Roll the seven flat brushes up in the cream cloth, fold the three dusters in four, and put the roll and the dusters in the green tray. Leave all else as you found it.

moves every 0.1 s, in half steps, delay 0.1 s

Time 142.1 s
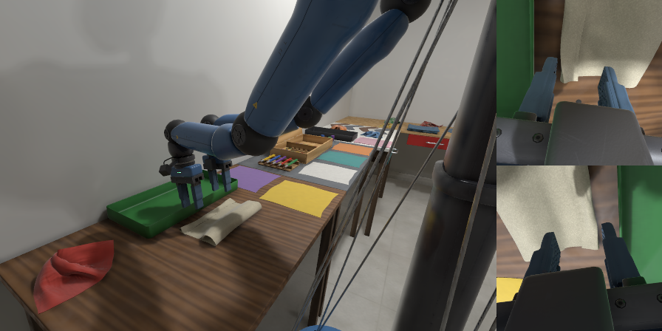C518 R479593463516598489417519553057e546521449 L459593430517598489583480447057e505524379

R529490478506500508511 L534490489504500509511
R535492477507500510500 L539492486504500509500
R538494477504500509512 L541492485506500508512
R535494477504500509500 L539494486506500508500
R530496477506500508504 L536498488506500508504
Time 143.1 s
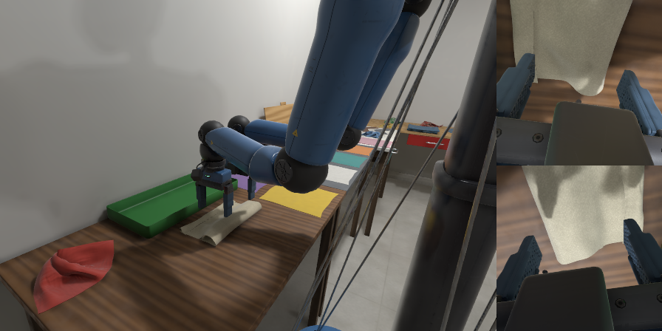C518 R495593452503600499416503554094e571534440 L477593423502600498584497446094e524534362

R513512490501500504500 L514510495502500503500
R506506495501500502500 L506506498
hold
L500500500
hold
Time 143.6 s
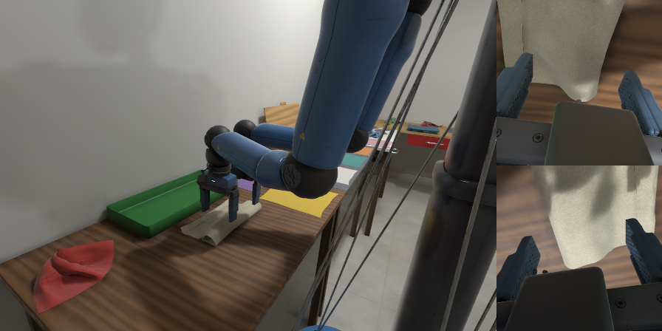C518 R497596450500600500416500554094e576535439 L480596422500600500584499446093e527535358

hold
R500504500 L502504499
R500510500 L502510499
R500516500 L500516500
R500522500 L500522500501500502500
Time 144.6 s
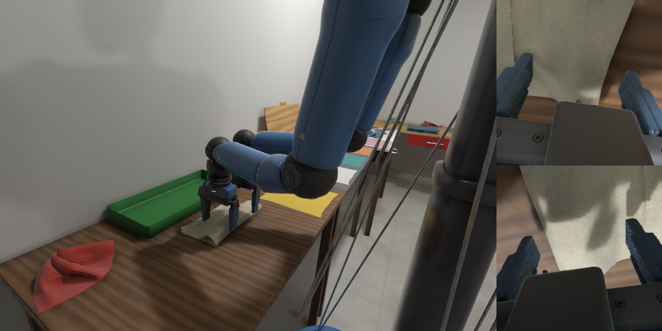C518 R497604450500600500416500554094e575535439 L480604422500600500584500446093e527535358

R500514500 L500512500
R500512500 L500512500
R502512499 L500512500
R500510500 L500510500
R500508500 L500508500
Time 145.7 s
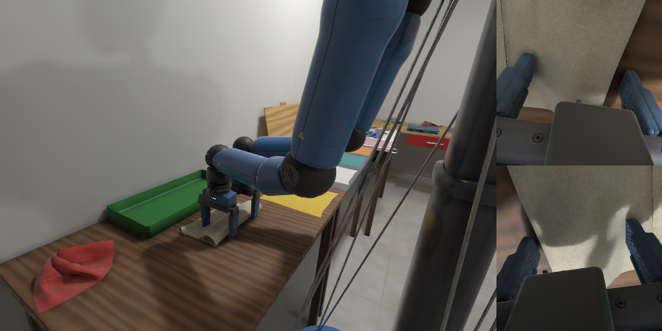C518 R497609450500600500416500554094e574534439 L480609422500600500584500446093e527535359

hold
R500500500500500500496
hold
R500500500500500500496 L500500500500500500496
R502498499
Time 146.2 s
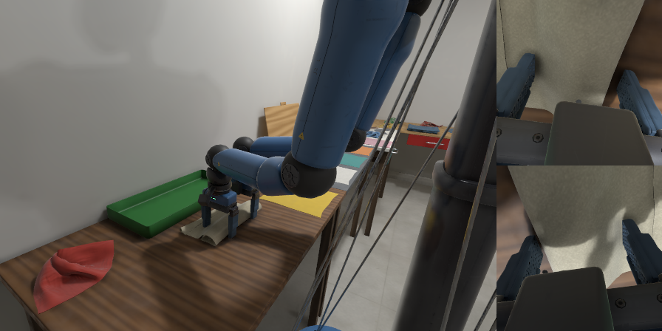C518 R497609450500600500416500554083e574534439 L480609422500600500584500446085e527535359

R504498499500500500496 L503498500500500500496
R504500499 L504498499
R503500498500500500496 L503500498500502500496
R503500498
R503500498500500500496 L502500499500500500496
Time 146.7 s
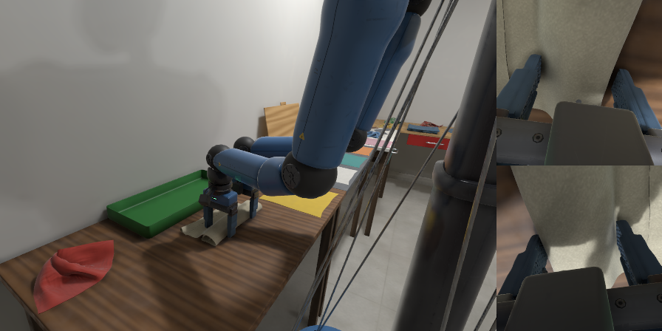C518 R498609450500600500416500554075e575535439 L481609422500600500584500446078e527535358

hold
R502500499500500500496 L502500499500500500496
hold
R502498499500500500496 L500498500500500500496
L500498500
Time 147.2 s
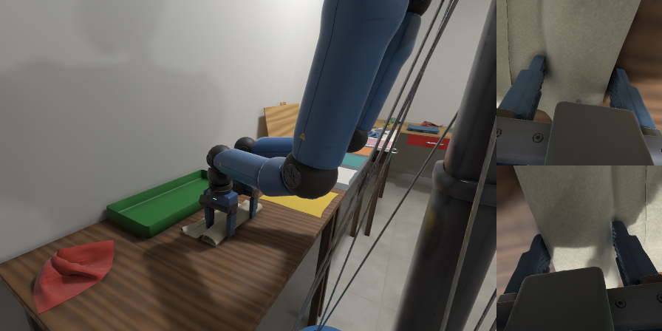C518 R498609450500600500416500554063e576535439 L481609422500600500584500446065e527535358

R500500500500500500496 L502500499500500500496
R500500500 L502500499
L500500500500500500497
hold
hold
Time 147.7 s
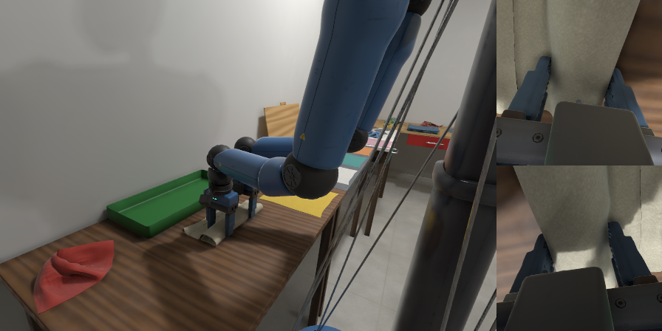C518 R498609450500600500416500554059e576535439 L481609421500600500584500446059e527535358

R500500500500500500496 L500498500500500500496
hold
R500500500500500500496 L500500500500500500496
hold
R500500500500500500496 L500500500500500500496
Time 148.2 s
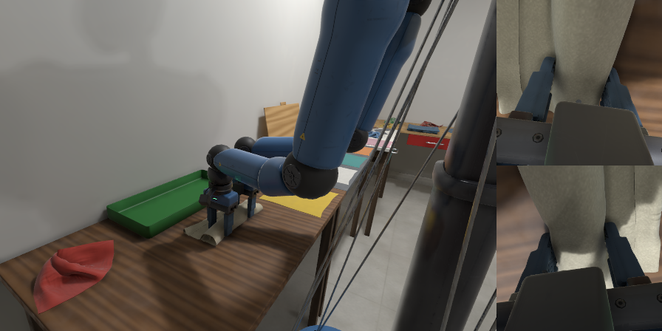C518 R498609450500600500416500554052e576535439 L481609422500600500584500446051e527535358

hold
R500500500500500500496 L502500499500500500496
hold
R495500504501500502496 L497500502501500502496
hold
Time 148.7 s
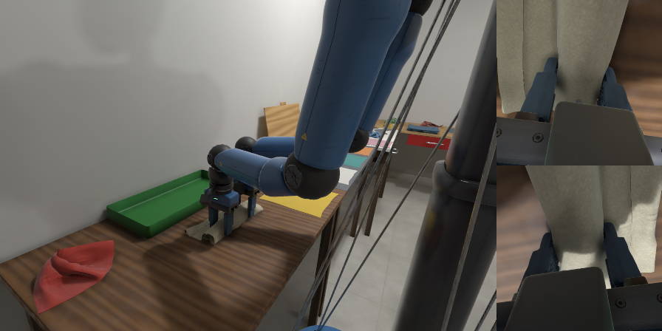C518 R499609449500600500416500554048e576535439 L481609421500600500584500446044e527535358

L500504500499500498496
R500504500500502500496
hold
hold
R500504500499500498500
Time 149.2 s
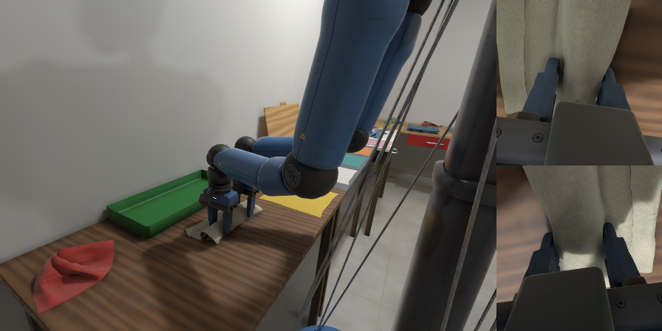C518 R498609450499600501416499554047e576535439 L481609422500600500584500446042e527535358

hold
hold
hold
hold
hold
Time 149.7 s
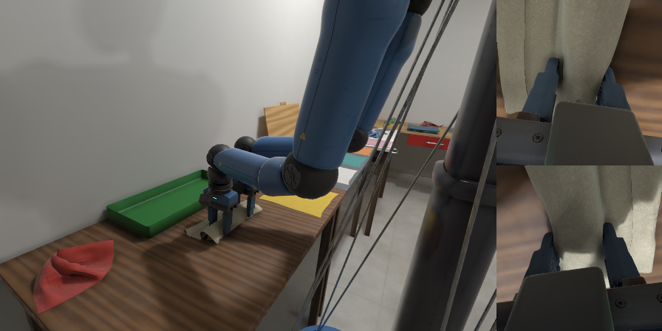C518 R498609450500600500416500554047e576535439 L481609422499600500584501446042e527535358

hold
hold
hold
hold
hold
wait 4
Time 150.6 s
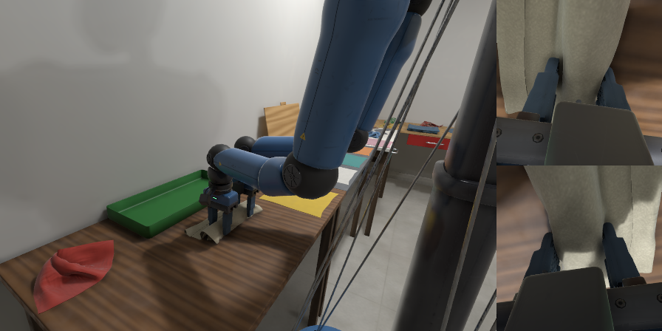C518 R498608450500600500416500554047e576535439 L481609422499600500584501446042e527535358

hold
hold
hold
hold
hold
hold
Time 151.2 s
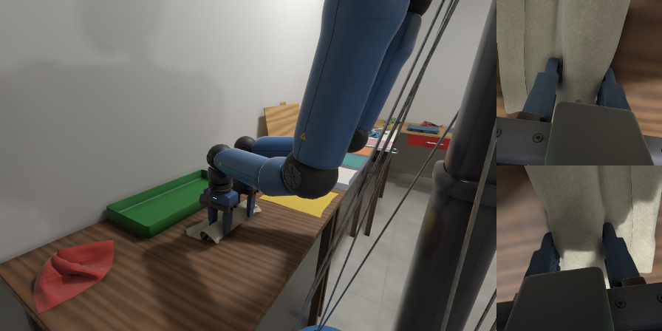C518 R498608450500600500416500554047e576535439 L481609422499600500584501446042e527535358

hold
hold
R502502499 L503500498
R502498499 L503496498
R502492499500502500506 L502490499
R502486499 L502484499
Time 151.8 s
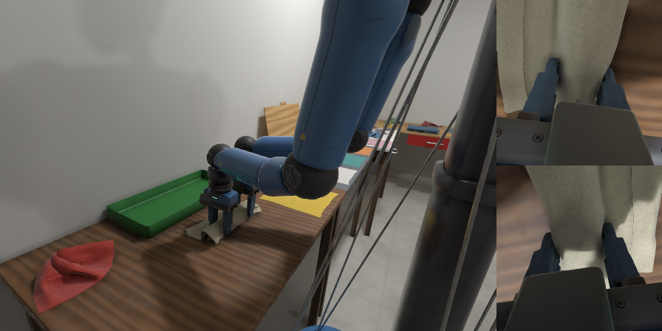C518 R498608450500600500416500554046e576535439 L481608421500600500584500446042e527536358

R502482499 L503482498500500500506
R502480499500500500506 L504480499
R505478496 L506478498
R506474495500500500506 L506476495
R511470494 L510470493
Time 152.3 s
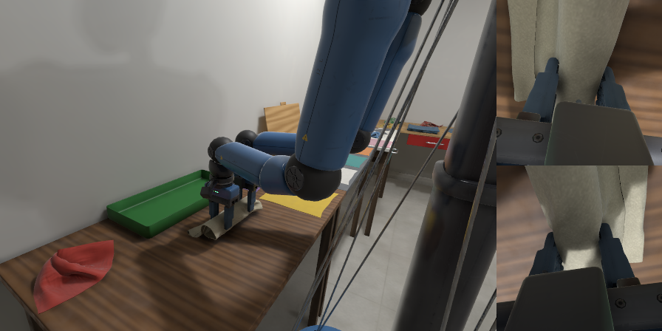C518 R499602449500600500416500554038e578535438 L482602421500600500584500446042e529536356

R516468491500500500506 L516466491
R519464488500500500506 L519464488500500500496
R520464487500500500506 L519464488
R512478493500500500506 L511478492500500500496
R503496498499500498506
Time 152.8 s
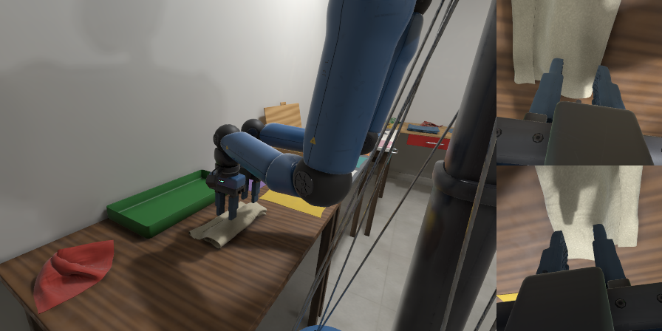C518 R504593446500600500416500554029e583536437 L486593418500600500584500446030e531536353

R498502501499500498506 L498502501500500500496
R498500501500500500506
R500500500500500500506 L500500500500500500496
R502500499500500500506
R502498499500500500506 L502500499500500500496
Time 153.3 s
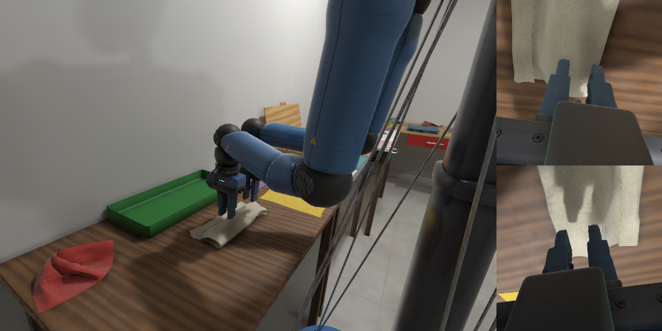C518 R504594446500600500416501554018e583536437 L486594418500600500584500446022e532536352

R500498500500500500506 L500500500
R500500500500500500506 L500500500500500500496
R500500500500500500506
R500500500500500500506 L500500500500500500496
R500500500500500500506
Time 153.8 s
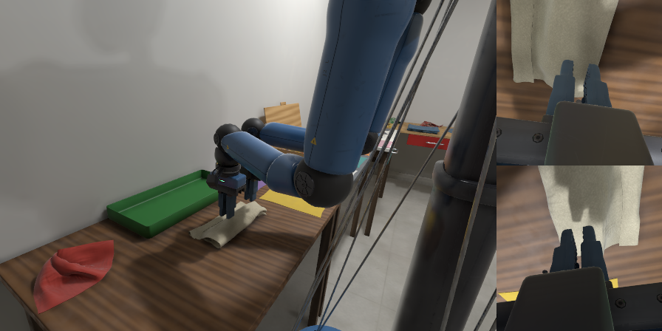C518 R504593446500600500416500554009e583536437 L486594418500600500584500446010e532536352

R500500500500500500506 L500498500500500500497
R500498500500500500506
R500498500500500500506 L500500500502500499511
R500500500500500500506 L496500495505500496500
R500500500500500500490 L493500490509500496526
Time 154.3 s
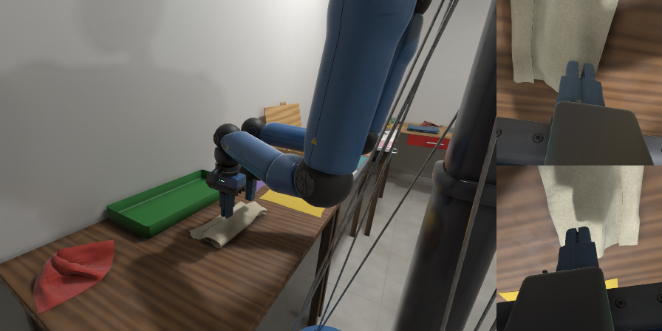C518 R504593446500600500416500554000e583536437 L486594418501600502584500446004e532536352

L486502485512500493500
L483504478513500490528
L481502474514500489500
L478502474516500491516
L476504475516500491500
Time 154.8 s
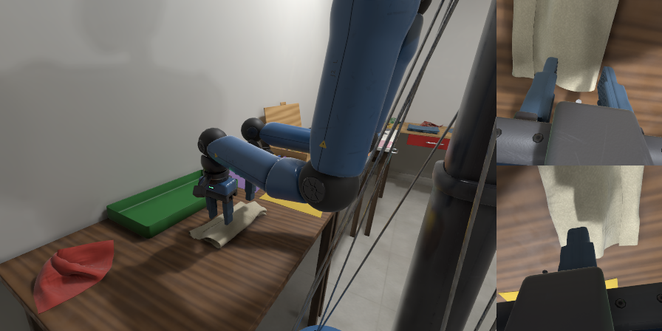C518 R504593446500600500416500554000e583536437 L481594412509598515584500446059e533537348

L480506477516500491507
L482506479514500492500
L482510479516500491505
L480514480517500490500
L479516478517500490506
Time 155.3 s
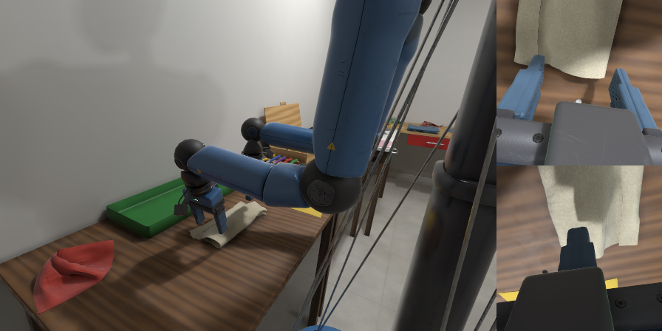C518 R504593446500600500416500554000e583536437 L476596407518594528584500446071e533537347

L479518478516500488500
L479520478514500489506
L480520480516500491500
L484520482516500491505
L486518485516500491500
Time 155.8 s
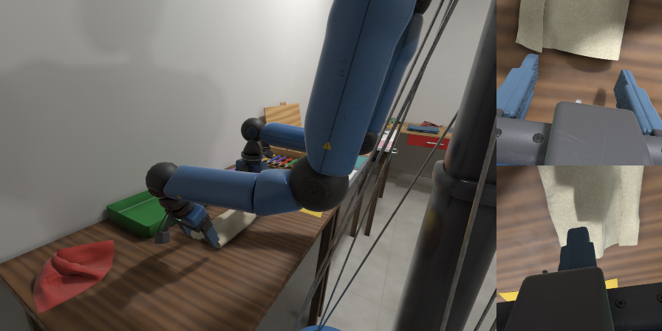C518 R504593446500600500416500554000e583536437 L470602400528585544584500446088e527536349

L489514488514500492506
L491508492511500492500
L495504496508500494500
hold
hold
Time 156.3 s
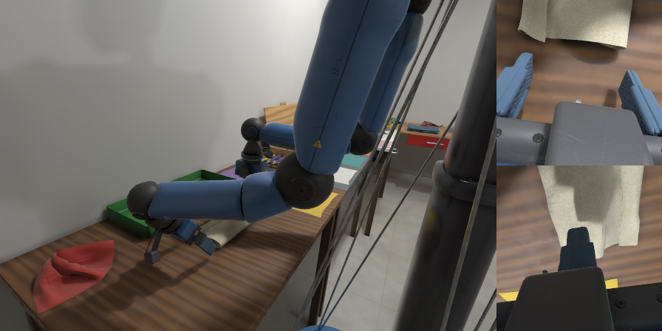C518 R503593446500600500416501554000e583536437 L468605399533579552584500446094e523536349

L500500500500500500500
hold
hold
R500500500500500500510 L501496502497500502492
R500500500500500500507 L502490506492500506483
L503484510489500506500
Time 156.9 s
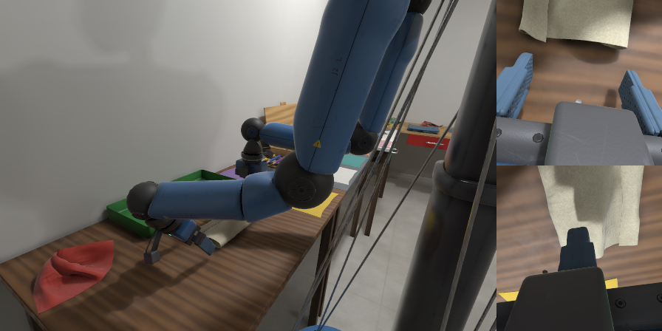C518 R503593446501600500416501554000e583536437 L468604399532580550584500446094e524536349

L504480515488500507478
L504478519486500508500
L504480522487500510492
R498500501 L504484525487500510500
R495502504 L504488525486500508491
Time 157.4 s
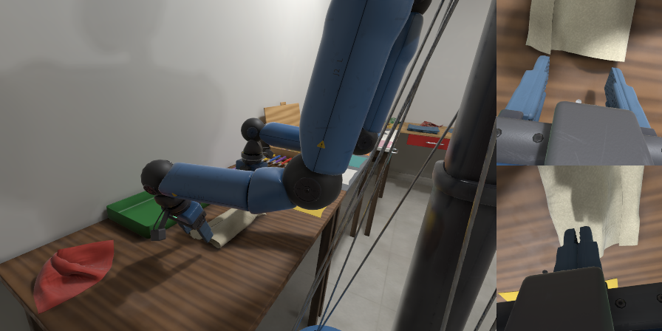C518 R504593446500600500416501554004e583536437 L469599403526587541584500446060e527536349

R490504507 L504496525486500508500
R486506511 L503502528484500509490
R481508512 L504502532483500510500
R480508513 L505502536484500512491
R478510514 L505504536484500512500
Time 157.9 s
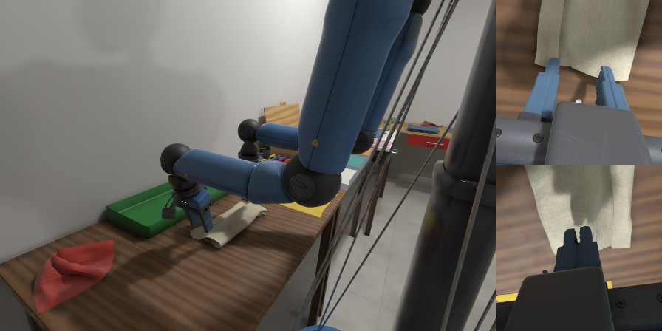C518 R500595449501600500416501554004e578535438 L470598412517595526584500446034e526536353

R476512515501500502500 L505506536481500512491
R479514516 L503506538481500512500
R479512516 L503506538483500510490
R480512513 L504506532484500509500
R483514510 L502506526487500510494
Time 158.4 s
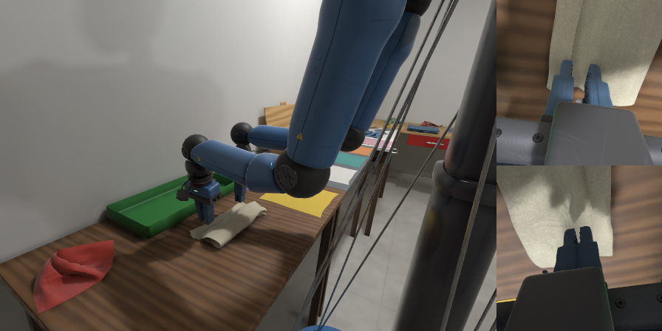C518 R494599453500600500416500554004e572534440 L471600422506599509584500446013e523534360

R488514507 L500506520489500508500
R492514506 L500508513489500506500
R495516504 L500510507494500505500
R497518502 L500514503
R498522501 L498520501500500500500
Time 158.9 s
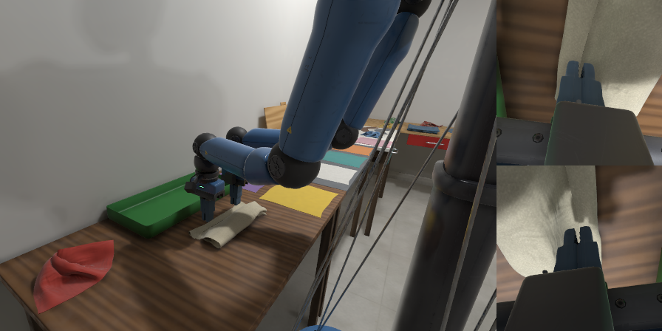C518 R491603455500600500416500554004e569533441 L471602426500600500584500446004e521533364

R498524501 L498522501
R498522501 L500522503
R498520501 L500522503
R500516500 L500518500
R500510500 L500512500
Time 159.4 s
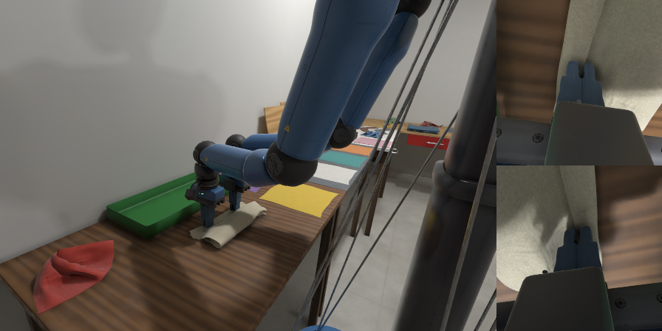C518 R491609455500600500416500554004e567532441 L471609427500600500584500446004e520533366

hold
hold
R498502501
R497502502 L497502502
R495502504 L492500503
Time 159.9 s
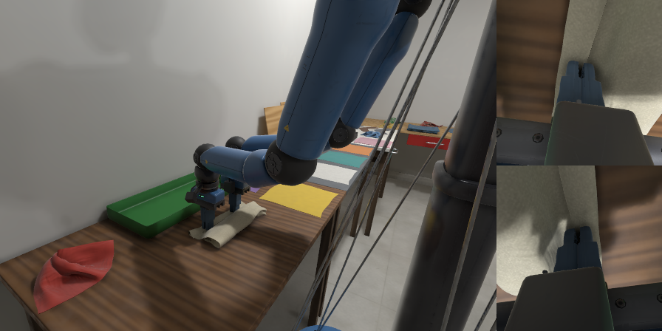C518 R490610455500600500416500554004e566532441 L471610427500600500584500446004e519533366

R491502504 L491500504
R488502507 L490502507
R487502510 L487500510
R487502510 L486500508
R487502510 L486502508
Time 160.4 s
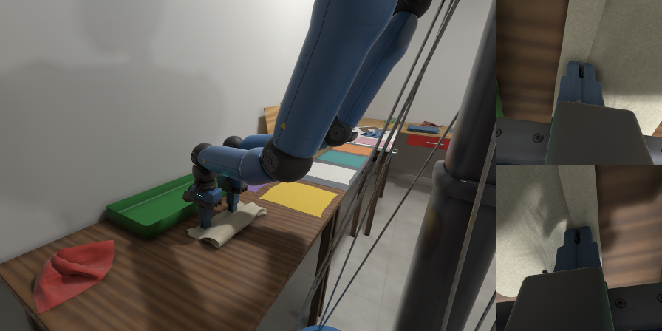C518 R488610457500600500416500554004e564531442 L468610428500600500584500446004e518532368

R486502508 L487500510
R486502508 L489500508
R486502508 L489500506
R490502507 L489500506
R494502505 L494502505
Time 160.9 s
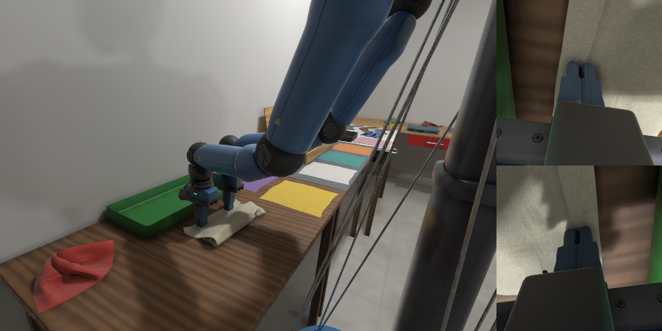C518 R484610459500600500416500554004e559529443 L465610430500600500584500446004e514530372

R495502504 L495502504
hold
hold
hold
hold
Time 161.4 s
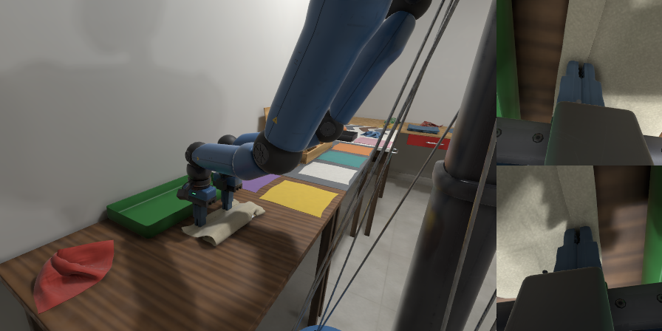C518 R483610460500600500416500554004e558529444 L464610431500600500584500446004e514530372

hold
hold
hold
hold
hold
R500496500500500500504 L500496500500500500505
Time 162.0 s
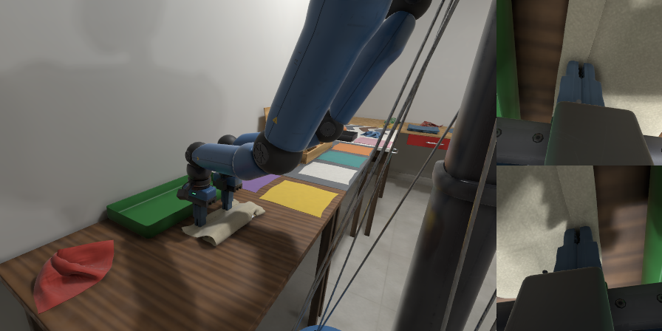C518 R483610460500600500416500554004e558529444 L464610431500600500584500446004e514530372

R500488500500500500506 L500488500500500500506
R502480499 L500480500
R503474498500500500506 L503474498500500500508
R503472498 L504472499
R503472498500500500512 L506474498500500500512
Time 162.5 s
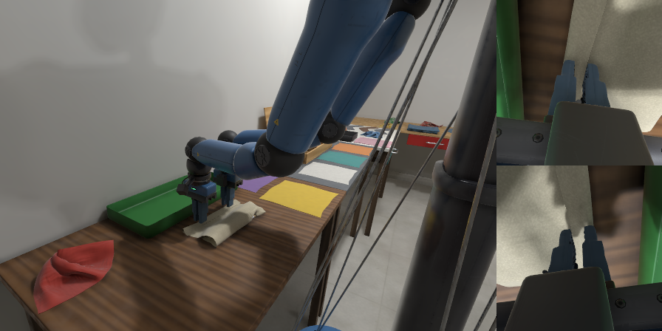C518 R484605459500600500416500554012e561530443 L464605431500600500584500446012e515531371

R508476494 L509478496
R516480488500500500512 L515480494500500500512
R524482482 L524480489
R529482478501500502511 L532480486500500500512
R535482474 L538484484
